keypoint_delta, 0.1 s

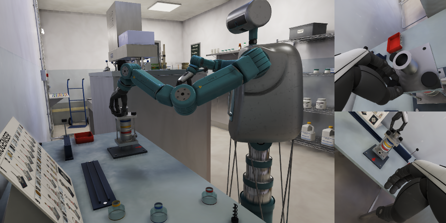R 99 135 1329, 0 100 0, -89 0 -45, 38, tips 14 20 124, 24 73 125, 7 73 125. L -231 186 1031, 0 100 0, 82 0 -58, 14, tips 20 -34 124, 25 -61 125, 6 -66 125. Base. Camera 393, -1 18 98, 100 3 0

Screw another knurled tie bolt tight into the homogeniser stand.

R500500499t500500500m500500500 L500498499503501497496501502t500501500i501499500m500499500 B500500500
